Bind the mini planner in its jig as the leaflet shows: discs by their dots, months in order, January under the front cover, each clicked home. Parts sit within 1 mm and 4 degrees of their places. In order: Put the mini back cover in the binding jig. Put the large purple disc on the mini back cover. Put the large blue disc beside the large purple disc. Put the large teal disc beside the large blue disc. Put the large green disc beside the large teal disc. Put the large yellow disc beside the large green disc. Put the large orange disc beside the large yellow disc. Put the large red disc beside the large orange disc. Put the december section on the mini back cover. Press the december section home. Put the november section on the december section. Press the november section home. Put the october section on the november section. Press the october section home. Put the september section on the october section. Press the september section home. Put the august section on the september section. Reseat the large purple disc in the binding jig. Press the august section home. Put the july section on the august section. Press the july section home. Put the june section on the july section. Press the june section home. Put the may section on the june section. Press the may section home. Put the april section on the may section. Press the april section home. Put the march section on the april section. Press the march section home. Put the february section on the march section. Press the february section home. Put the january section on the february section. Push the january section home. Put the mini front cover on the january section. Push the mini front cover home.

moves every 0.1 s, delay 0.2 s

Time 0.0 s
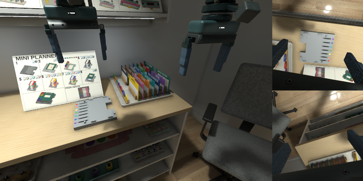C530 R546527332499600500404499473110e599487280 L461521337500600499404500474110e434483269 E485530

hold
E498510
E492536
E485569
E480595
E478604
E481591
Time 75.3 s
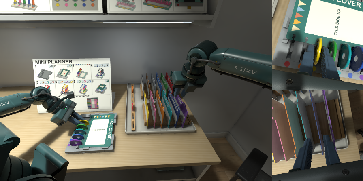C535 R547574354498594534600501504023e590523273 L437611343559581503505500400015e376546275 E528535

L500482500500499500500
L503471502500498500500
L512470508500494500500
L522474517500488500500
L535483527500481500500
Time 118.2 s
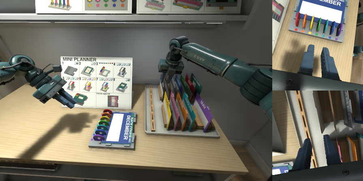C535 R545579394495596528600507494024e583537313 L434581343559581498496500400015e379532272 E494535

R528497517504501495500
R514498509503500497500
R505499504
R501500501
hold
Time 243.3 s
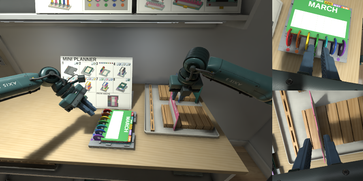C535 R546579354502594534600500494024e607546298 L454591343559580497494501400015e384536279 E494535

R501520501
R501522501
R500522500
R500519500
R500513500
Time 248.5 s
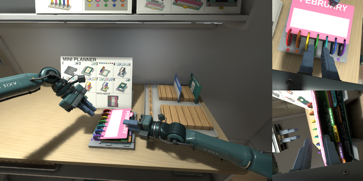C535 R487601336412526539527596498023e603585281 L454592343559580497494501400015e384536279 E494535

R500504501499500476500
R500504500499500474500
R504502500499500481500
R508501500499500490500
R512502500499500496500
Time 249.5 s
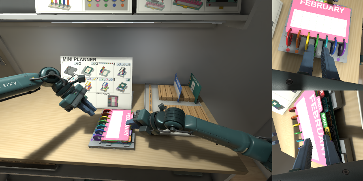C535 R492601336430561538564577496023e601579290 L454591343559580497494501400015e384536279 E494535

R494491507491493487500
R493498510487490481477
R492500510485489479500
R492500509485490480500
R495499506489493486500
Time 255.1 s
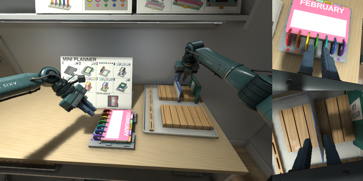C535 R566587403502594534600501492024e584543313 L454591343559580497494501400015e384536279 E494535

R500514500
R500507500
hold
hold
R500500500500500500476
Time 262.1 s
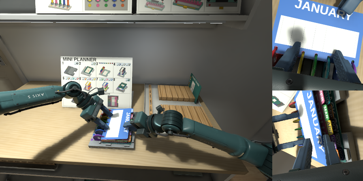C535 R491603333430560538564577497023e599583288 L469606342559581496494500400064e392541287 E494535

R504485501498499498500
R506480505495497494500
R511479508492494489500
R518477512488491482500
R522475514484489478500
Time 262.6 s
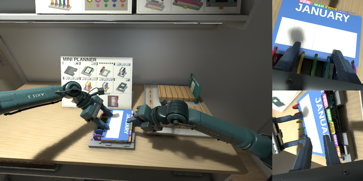C535 R495594335433568530570571495023e600575293 L469606342559581496494500400064e392541287 E494535

R521476513485490480500
R518481510487492483500
R511488505492495489500
R505495502497497495500
R502500501499499499500
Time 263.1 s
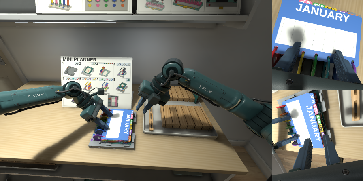C535 R505583340456590503590544495023e591559307 L469606342559581496494500400064e392541287 E494535

hold
hold
hold
R506500505501501499500
R515499510501501497500 L499503500
R528498519503501495500
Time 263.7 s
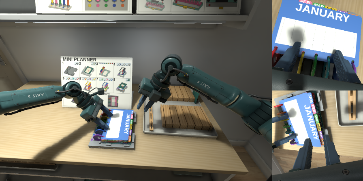C535 R505583341457590502590543495023e591559307 L469606342559581496494500400064e392541287 E494535

R539498527504501494500 L499504500
R548497533505501493500 L500507500
R552496535506502492500 L501510500
R553496536506502492500 L502514500
R553497536505502492500 L503517500
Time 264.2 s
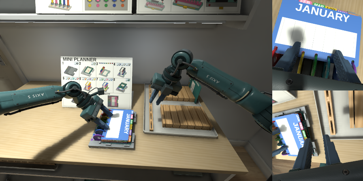C535 R525581354467594509594533496023e598554304 L469606342559581496494500400064e392542287 E494535

R553498537505502492500 L503518500
R553498538506502491500 L503517500
R553497538506501491500 L502514500
R553497537505501492500 L501508500
R553497537506502492500 L498497500
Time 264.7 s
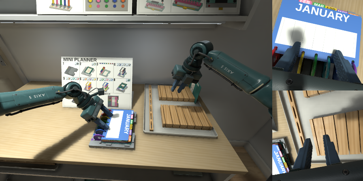C535 R554579374482596520598519495023e602548303 L469606343559580496494500400064e392542287 E494535

R552496537506502492500 L492485500
R550494534506502492500 L476479502
R546494531506502492500 L462482503
R536496525505501493500 L466490502e486494487
R523498517503501495500 L478496501
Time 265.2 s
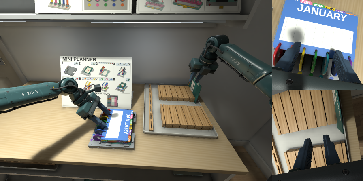C535 R582577392497595530600505494023e599543305 L462600342558581496494500400064e387539282 E494535

R512499509502501498500 L490499500
L497500500
hold
hold
R500507501
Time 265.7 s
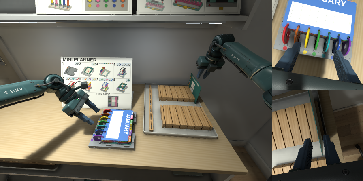C535 R591576398502594534600500492023e596541307 L454599343559581496494500400064e385539280 E494535

R500514502
R500520502
R500522501
R500521500
R500519500
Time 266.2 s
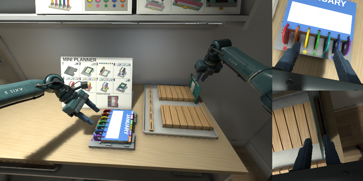C535 R591584399503594534600500492023e596544307 L454599343558581496494500400064e385539280 E494535

R500513500
R500508500
hold
hold
R500500500500500500477
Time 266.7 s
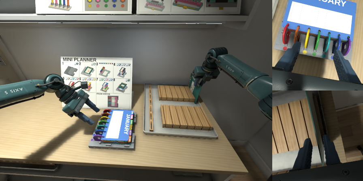C535 R591590399503594534600500492023e596547306 L454599343559581496494500400064e385539280 E494535

hold
hold
hold
hold
hold
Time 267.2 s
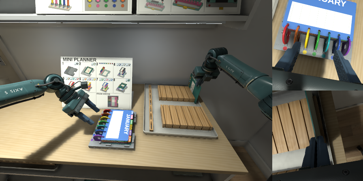C535 R592590399503594534600500492001e596547306 L454599343558581496494500400064e385539280 E494535

hold
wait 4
R499490500
R497480499
R490473493501500505500
R481475484502499510500
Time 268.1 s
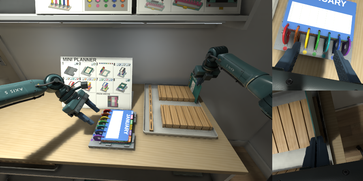C535 R591586399503594534600499492001e596545306 L454599343558581496494500400064e385539280 E494535

R468484475503499516500
R461496468502500519500
R457503465501500520500
R456504464501500520500
R455504465500500520500
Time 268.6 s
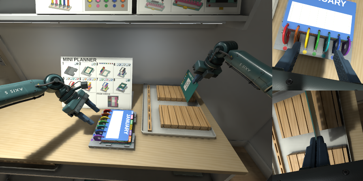C535 R574579385478590537596527494001e609550296 L454599343559581496494500400064e385539280 E494535

R455505465500499520500
R454506465501499519500
R454505465501500519500
R454506465500500519500
R454506466500499519500
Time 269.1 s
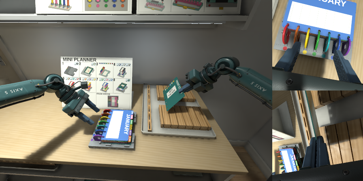C535 R550582366448576539581558495001e618557284 L454599343559581496494500400064e385539280 E494535

R454506466501499520500
R453507466501499519500
R453508465501499519500
R452507466501500519500
R453507466501500519500e495519496
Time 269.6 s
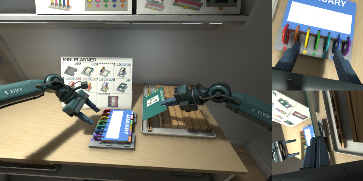C535 R525585348424552539556583497001e621563275 L454599343559581496494500400064e385539280 E494535

R452508467501499518500
R453510472500499515500
R455511478500499512500
R462512487501500507500
R471512495501500503500
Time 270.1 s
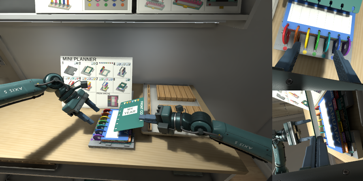C535 R499590332412527538528596497001e613579274 L454598343559581496494500400064e385538280 E494535

R482508498
R491505499500500500500
hold
hold
hold
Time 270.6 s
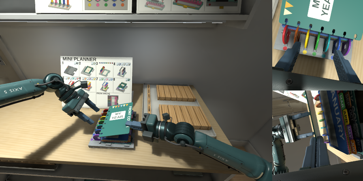C535 R490594330411524539526597498001e605589274 L454598343558581496494500400064e385538280 E494535

hold
hold
hold
R501499500
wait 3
R500503501
R501505502501500501500 L501500500
R501506502 L505501500
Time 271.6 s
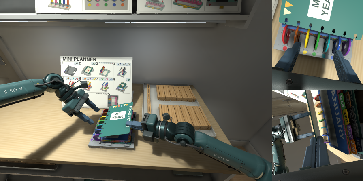C535 R490594330411525539526597498001e605589274 L454598343559581496494500400064e385538280 E494535

R501507502 L511502500
R500509501 L520503499
R500510500e501498501 L527504498
R500507499 L528505498
R501503500 L523506499501500499500
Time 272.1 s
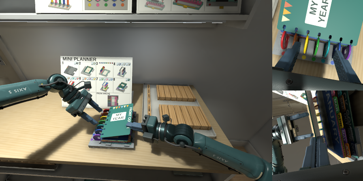C535 R490598331411523539525597499001e605589274 L460599342559581496494500400064e388539283 E494535

R500501500 L515507499
L507509500e505500505
L502511500e504501504
Re500501500 L500510500e501504501
L500507500
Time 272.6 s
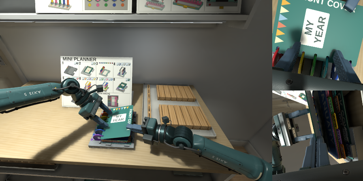C535 R491599331411523539525597499001e605588274 L469604342559581497494501400064e391539286 E494535

R500500500500500500522 L499506500
hold
hold
L499505500
hold
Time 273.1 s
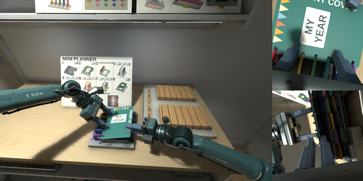C535 R491599331411524539525597499023e605589274 L469604342560580497494500400064e392540286 E494535

R500499500500500498500
R499500500500500495500
R499502500499500485500
R499505500499500476500e487498518
R500505501499500475500
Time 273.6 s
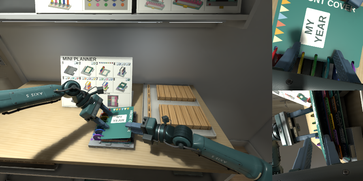C535 R490600331413530539532595498023e604590275 L469604342560580497494500400064e391540286 E494535

R502504501499500478500
R507502500499500486500
R510500500500500494500
R512500500 L500505500500500501500
R511498500500500500500
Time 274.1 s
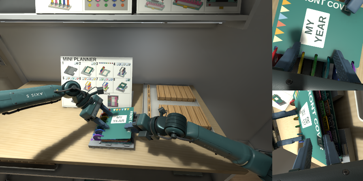C535 R492602331429560538563577497023e600587283 L469605342560580497494500400064e392540286 E494535

R507492499
R504486501499499499500
R505481506496497495500
R508479510492495489500
R512478515487492483500
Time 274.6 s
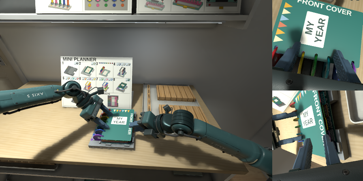C535 R496598331430561536565576497023e602582286 L469605342559580496494500400064e392541287 E494535

R515477518484490479500
R516477517485489479500
R514480513487491482500
R509487509492494489500
R504494504496497495500
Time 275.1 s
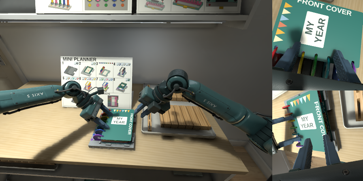C535 R503585339451587508587550494023e591565305 L469605342559580496494500400064e392541287 E494535

hold
R500500501
hold
hold
hold
hold
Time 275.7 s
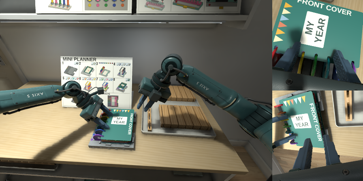C535 R505582341457590502590543495023e589563307 L469605342559580496494500400064e392541287 E494535

hold
R500501501
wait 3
L500507500
L501510500
L503514500
L504518500
L504518500
hold
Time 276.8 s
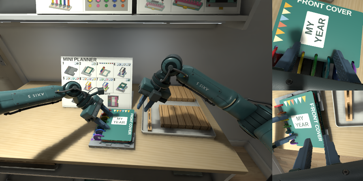C535 R505582341457590502590543495023e589563307 L469606343560580496494500400064e392541287 E494535

L503514500
L501508500
L498497500
L492485501
L475476502
L460476502
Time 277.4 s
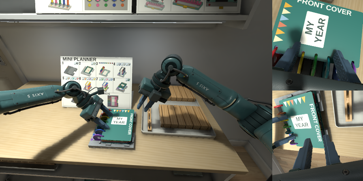C535 R505582341457590501590543495023e589563306 L468603342559581496494500400064e391539285 E494535

L459471502
L466463502
L475460500
L483463500e495483492
L491476500
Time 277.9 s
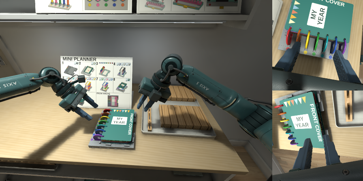C535 R505582341457590502590543495023e589563306 L450587343559581497494500400064e383534277 E494535

L496489500
hold
hold
hold
hold
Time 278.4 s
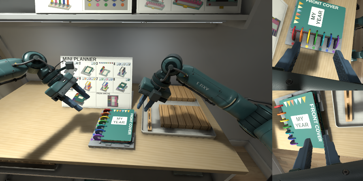C535 R505582341457590502590543495023e589563306 L446578343559581497494500400064e382530276 E494535

hold
L500500500
hold
hold
hold
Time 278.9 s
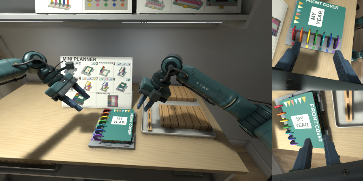C535 R505582341457590502590543495023e589563306 L447578343559581497494500400064e382530276 E494535

hold
hold
hold
hold
hold
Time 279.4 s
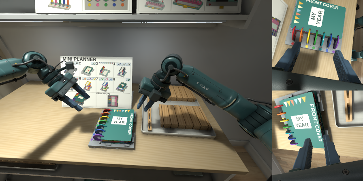C535 R505582341457590502590543495023e589563306 L447578343559581497494500400064e382530276 E494535

done
